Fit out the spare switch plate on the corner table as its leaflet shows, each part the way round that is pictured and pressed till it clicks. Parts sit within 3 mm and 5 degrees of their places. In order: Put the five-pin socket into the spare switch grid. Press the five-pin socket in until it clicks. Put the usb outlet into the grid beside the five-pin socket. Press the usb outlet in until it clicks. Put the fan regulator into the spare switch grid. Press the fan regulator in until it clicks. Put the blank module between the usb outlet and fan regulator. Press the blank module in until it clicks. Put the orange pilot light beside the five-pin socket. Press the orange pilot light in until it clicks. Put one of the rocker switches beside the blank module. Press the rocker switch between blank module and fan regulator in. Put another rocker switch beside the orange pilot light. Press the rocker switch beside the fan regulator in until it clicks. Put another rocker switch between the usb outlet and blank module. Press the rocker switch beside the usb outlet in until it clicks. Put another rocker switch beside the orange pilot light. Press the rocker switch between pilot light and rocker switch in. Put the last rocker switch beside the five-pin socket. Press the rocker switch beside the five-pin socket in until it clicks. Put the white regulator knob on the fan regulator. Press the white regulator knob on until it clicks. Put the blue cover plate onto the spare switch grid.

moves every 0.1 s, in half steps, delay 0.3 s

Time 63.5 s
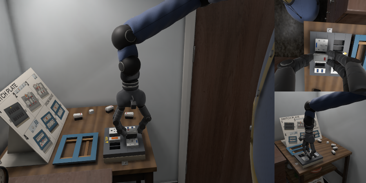C522 R493620448499600499401499489039t500468676i515530678m485531678e569495513

R499500498503500501500
R497504497504500500500
R497512497
R499516498
R501516497502500499500
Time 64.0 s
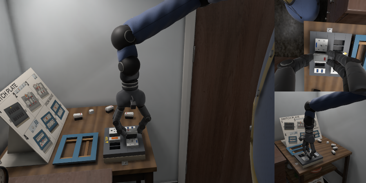C522 R493620448499600500401499489039t500468676i515530678m485531678e569495513

R503512497
R501510497
R501508497
hold
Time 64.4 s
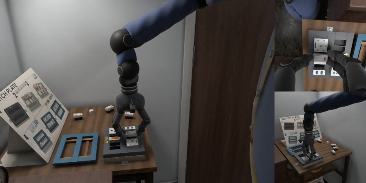C522 R492623449500600501401500489039t500468676i515530678m485531678e567497512

hold
Rt500505499i500497500m500497499
Rt500502500i500499500m500499500
Rt500499500i500501500m500501500
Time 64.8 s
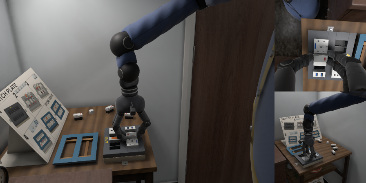C522 R492625448500600502401500489039t500468676i515530677m485531678e567498512

Rt500498500i500502500m500502500
Rt500497500i500503500m500503500
Ri500502500
hold
Rt500499500
Ri500501500
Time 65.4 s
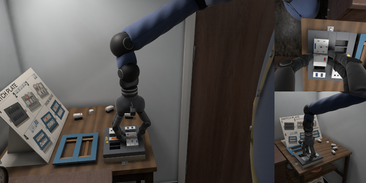C522 R492626449500600502401500489044t500466677i515532678m485533678e567498512

R499490498e501488502
R499482498e503486503
R499470496
R499466496499500503500
R483468496498500511500
R470478495496500519500
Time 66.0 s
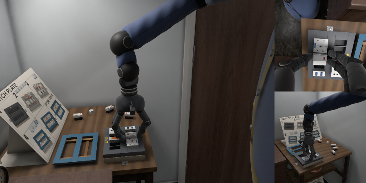C522 R492624449500600502401500489047t500465677i515534678m485534678e566496512

R464486495497500520500
R468492495496500519500
R479500495
R494508496
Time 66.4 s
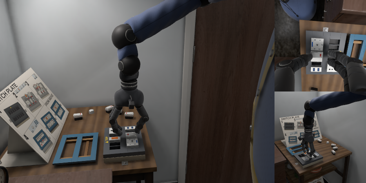C522 R488619448493600500401493489047t500464677i515534678m485534678e570495513

R500516496
R502522499t500499500
R502524499
R502522499t500497501
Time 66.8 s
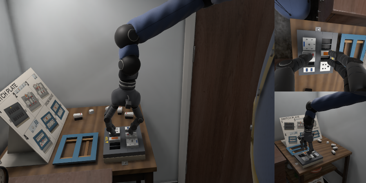C522 R483619448485599499402485489047t500465676i515534678m485534678e573496513

R501524497
R499522498t500496502e509510501
R499522498500500504500t500495502e511508500
Rt500494503
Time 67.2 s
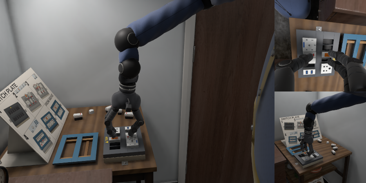C522 R484622448486599499402486490045t500467675i515534678m485534678e573498513

Rt500493504
Rt500493504
R501518497t500490504i500503500m500503500
R501498497t500489504
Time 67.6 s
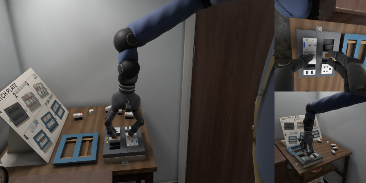C522 R484622448487599499401487490045t500467674i515534678m485534678e571497513

R501474502t500488504
R495450526501492504500t500488502
R486436553503484501500t500498500
R478456575504478499500t500505498e524464508
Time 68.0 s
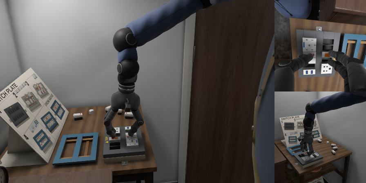C522 R483622448487599499401487490049t500465676i515536678m485536678e571497513

R473482590505476496500t500506498
R469500598504474494500t500505498
R467506598504472494500
R469510596505472496500t500501500
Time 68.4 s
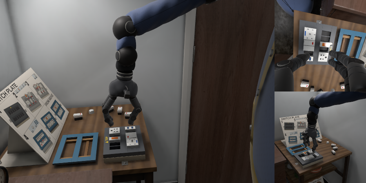C522 R481612458486599499403486480058t500457678i515537678m485537678e577491515

R469512598505474496500e484496498
R471512597505474496500e473494496
R469510598505472496500
R469512596505472496500
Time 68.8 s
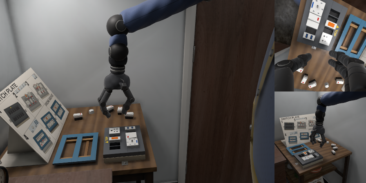C522 R474614479490599498409490460053t500461676i515537678m485537678e576489515

R470514595504474494500
R469514598504474494500
R470514593505474496500e444500488
R472512588505476496500
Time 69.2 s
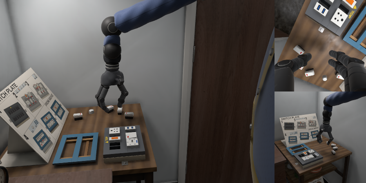C522 R467617500494600499418494443053t500461677i515537678m485537678e571488514

R475508578503478497500
R481506561503482497500
R487504539504488499500
R495500515
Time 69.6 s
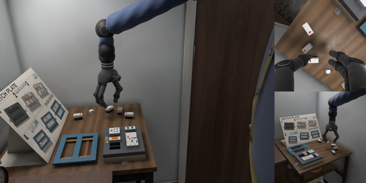C522 R461621520498600499430498428053t500461677i515537678m485537678e560487511

hold
R501496497
hold
R501500497
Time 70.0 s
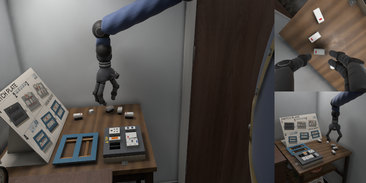C522 R458623530500600500437499422053t500461677i515537678m485537678e555488510

R506516498
R507534497
R507544495499502498500
R505542496
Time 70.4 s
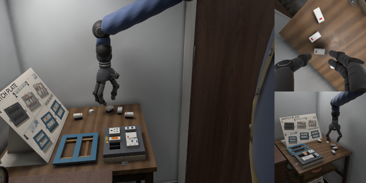C522 R458623530499600500437500422053t500461677i515537678m485537678e555488510

R503530497
R503518497
R501504497
hold
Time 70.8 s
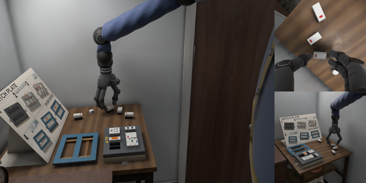C522 R459631530500600500436500423053t500461677i515537678m485537678e553493509

hold
hold
hold
R499496498
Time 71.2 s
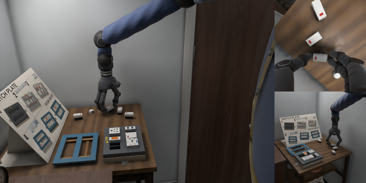C522 R459634530500600500436500423053t500461677i515537678m485537678e552495508

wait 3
R503496497501500502500t500505500i500496500m500496500
hold
Rt500505500i500496500m500496500
Rt500503500i500496500m500496500
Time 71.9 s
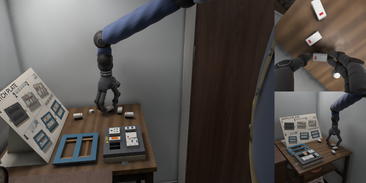C522 R459634530500600500436500423053t500462677i515537678m485537678e552495508

Rt500503499i500498500m500498500
Rt500501500i500498500m500498500
Rt500503499i500499500m500499500
R501492497t500505499i500497500m500497500
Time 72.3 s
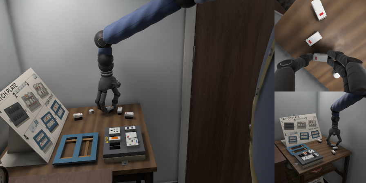C522 R459634530500600500436500423043t500467677i515532678m485533678e553495508

R501472497t500507498i500496499m500496499
R501448491500496500500m500495499e501474504
R505432464500476500500t500506499i500495499m500494499
R513434433501454497500i500495499
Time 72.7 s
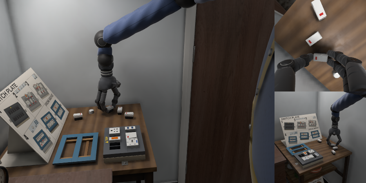C522 R459634530500600500436500423041t500468676i515532678m485532678e553495509

R519450411501438497500
R519470400499430498500
R520484396497428499500e505480502
R520490396497428499500e494478500
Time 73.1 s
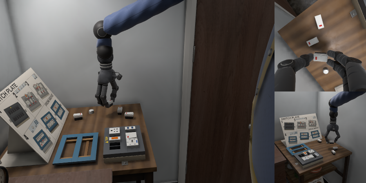C522 R461621521500600501455501411039t500469676i515531678m485531678e557487511

R518492397499428498500t500505499i500496499m500496499e490484497
R520494396499426498500e490492497
R518490398497428499500i500497499e486490497
R522494397497428499500e486494497
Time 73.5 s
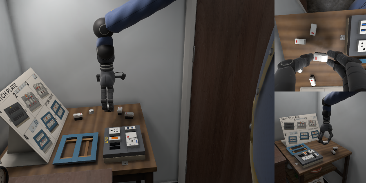C522 R465618500499600500506501400039t500469676i515531678m485531678e560481512

R518490397498428501500t500505499m500497499e483490496
R520494396500428500500e473492491
R518492398500428500500e465490488
R520496398499428498500i500496499m500495499
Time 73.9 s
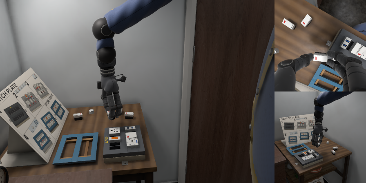C522 R469617478499600500556500417040t500469677i515531678m485531678e558478511

R520500398499428498500t500506498i500495499
R518500397499430498500m500494499
R519506405500436500500
R516512414498440501500e457506483
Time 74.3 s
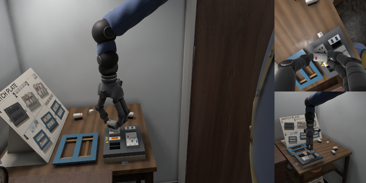C522 R473617457499600500590501457040t500469677i515531678m485531678e551475509

R513514435498454501500
R508510454499470498500
R506504476499486498500
hold
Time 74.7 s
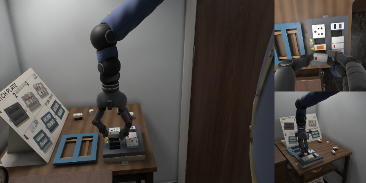C522 R476619439499600500600501501039t500469676i515531678m485531678e541476505

hold
hold
R498500501498500501500
R496506501496498500500
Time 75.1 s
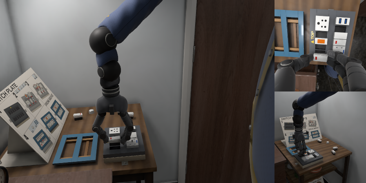C522 R477620435500600500599500511039t500469676i515531678m485531678e537476503

R498512501
R499516498
R501514497
R501512497
